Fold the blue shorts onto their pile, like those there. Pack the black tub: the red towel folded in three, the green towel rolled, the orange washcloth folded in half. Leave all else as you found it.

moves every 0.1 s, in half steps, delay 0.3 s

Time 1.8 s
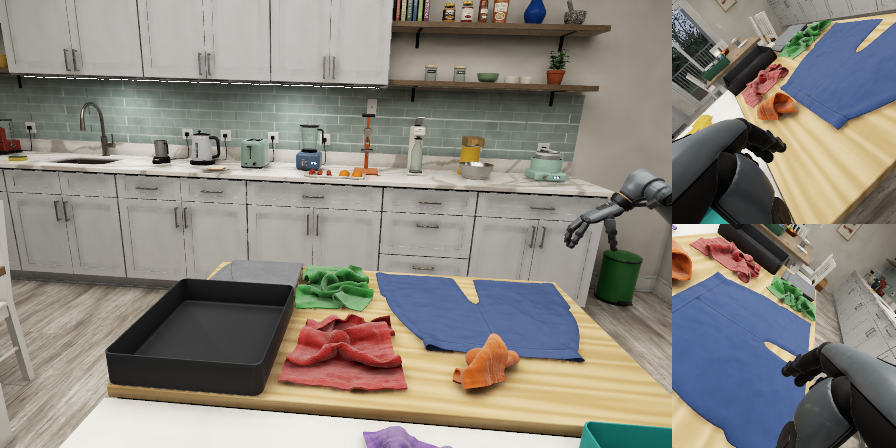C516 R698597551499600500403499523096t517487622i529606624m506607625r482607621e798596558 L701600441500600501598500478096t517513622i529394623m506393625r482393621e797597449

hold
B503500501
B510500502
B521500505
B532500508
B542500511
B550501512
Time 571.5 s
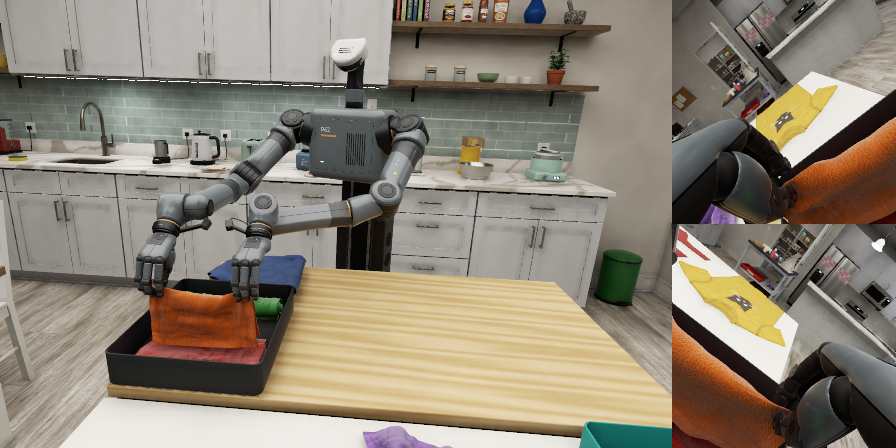C516 R401612479498598479493479402002t515541621i525559624m506560625r487554621e427566598 L451613475499598480508520598000t518457621i525440625m506441624r487445621e538568543

R503530534 L503530534
R504530533 L503528534
R503528534 L502528532
R503526534 L501528533
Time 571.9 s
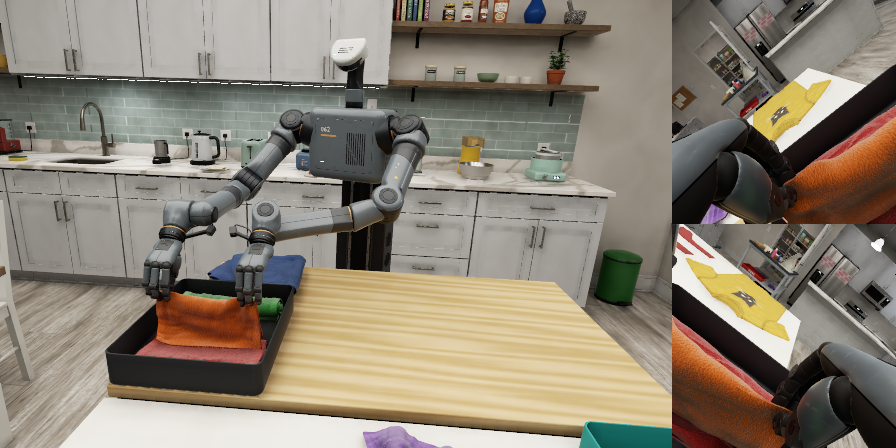C516 R401618487498598479492479403002t515541621i525559624m506560625r487554621e426573607 L451619483499598479508521598000t518457621i525440625m506441624r487445621e540572546

R503526534 L503528534
R503528534 L503528534
R501528533 L504528533
R501526533 L503526534
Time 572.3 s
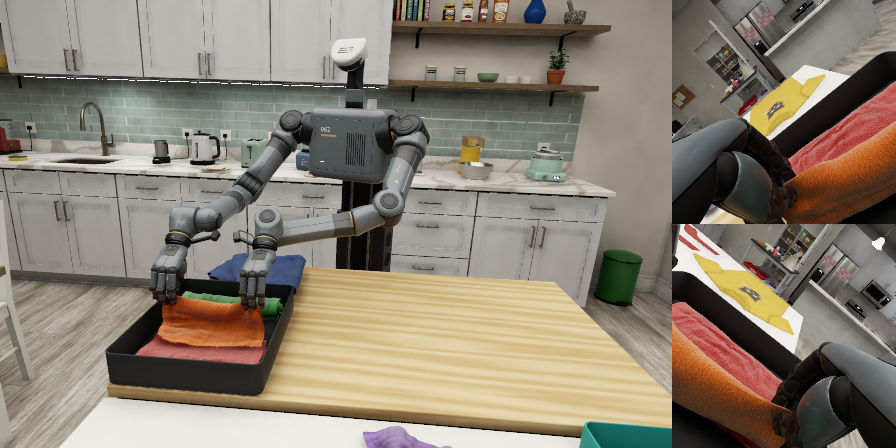C516 R402624494498598479492479403002t515541621i525559624m506560625r487554621e426578614 L452625490499598479508521598000t518457621i525440625m506441624r487445621e542576549

R502526536503500499500 L503526534502500501500
R503524534504500500500 L503524534503500499500
R503520530504500500500 L502522532504500500500
R503520527 L501520526504502500500e504506505
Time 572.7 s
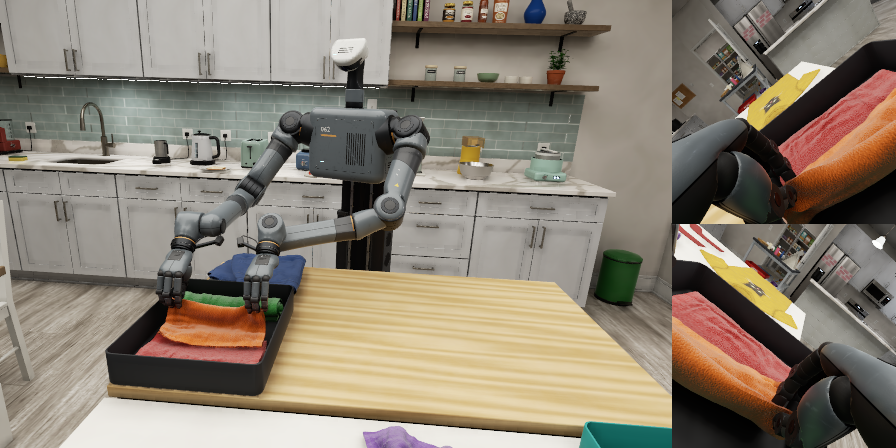C516 R402630501498598480492480402002t515541621i525559624m506560625r487554621e426582621 L453631497498598480507520598000t518457621i525440625m506441624r487445621e543579552

R502514520503500499500 L502516520e503502502
R501510514 L501510514
R500504507
hold
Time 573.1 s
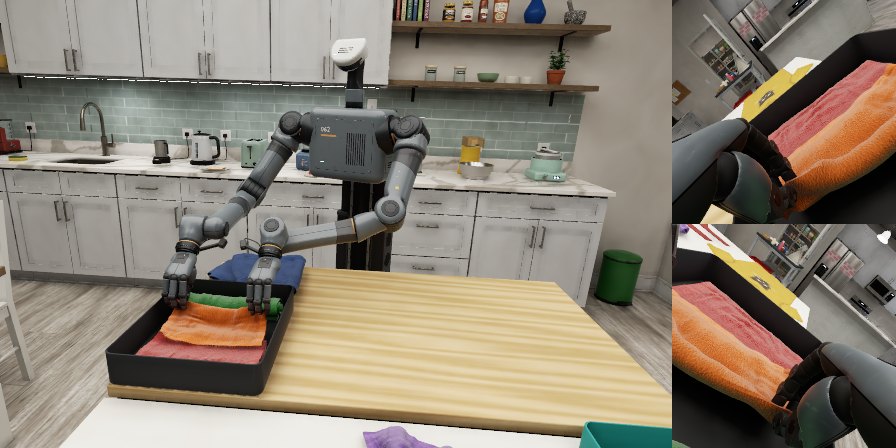C516 R402634507498598482492482402002t515541621i525559624m506560625r487554621e427584626 L453635503499598482508518598000t518457621i525440625m506441624r487445621e544581554

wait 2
R501506505 L502506504503500499500
R501512510503500499500 L502512508
R501518514 L501518514503498499500
R501520514503500499500 L502522517503498499500m500504499
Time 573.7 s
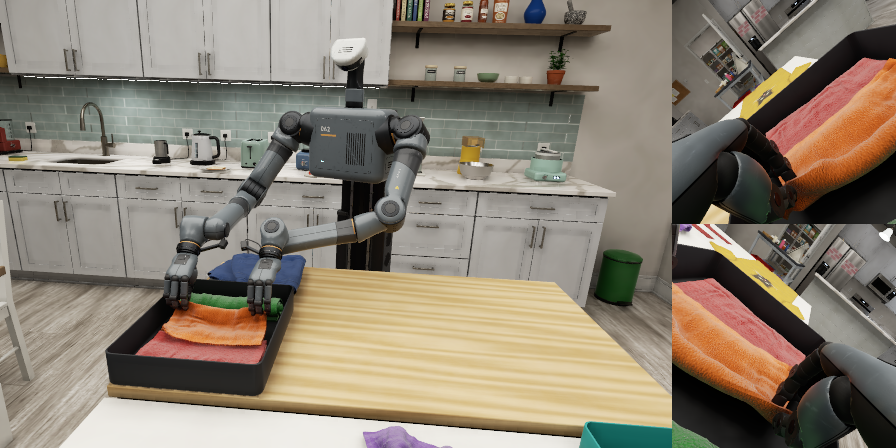C516 R403635508499598483492482402002t515541621i525559624m506560625r487554621e427584627 L453636504499598483508518598000t518457621i525440625m506441624r487445621e544581555

R501522514503500499500 L503522515503500499500
R502518513503500499500 L502520513
R503514511503500499500 L501514510502500501500i499511496
R502510508 L500508507r500501500
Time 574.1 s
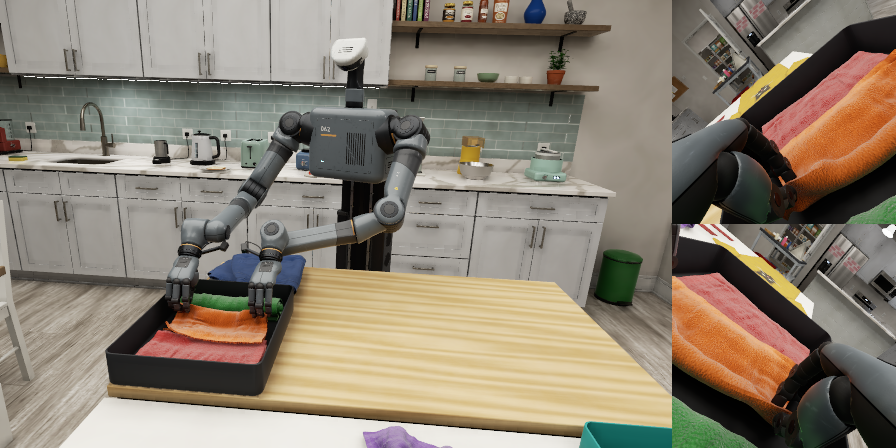C516 R403639511499599484492484402002t515541621i525559624m506560625r487554621e427585628 L454640507499599485507515599000t518457621i525440625m506441624r487445621e544582557

R500504504502500501500 L501504503502500501500
hold
hold
hold
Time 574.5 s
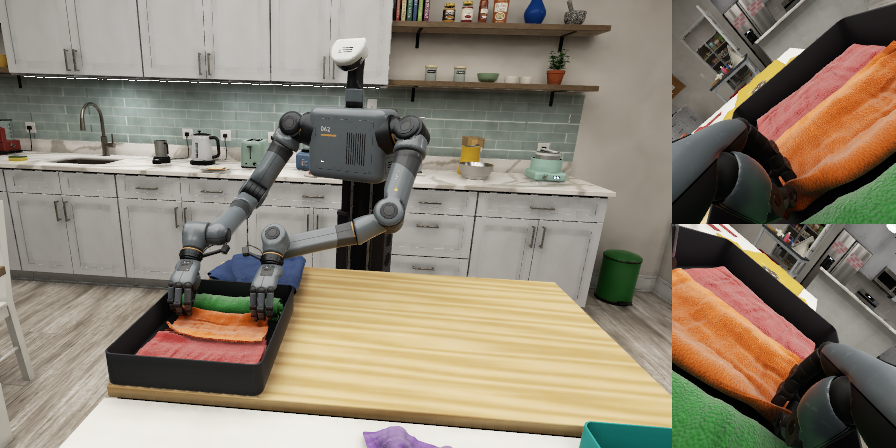C516 R403641513499599486492486401002t515541621i525559624m506560625r487554621e427585629 L454643509499599486507514599000t518457621i525440625m506442624r487446621e544583558

hold
R500500500
Lt501489496
R501500498t503509497i499492497 L501498498t501490497i499509497r500499500
Rt503507498i499493498m500496499 Lt500497499i499506498m500502499r500498500
R499498497t503505499i499494498 L499498497t499507501i500501499m500499500r499494500
R499498497t502500500i500497499m500498499r500503500 L499498497t499510502i500500499m500498501r499494500
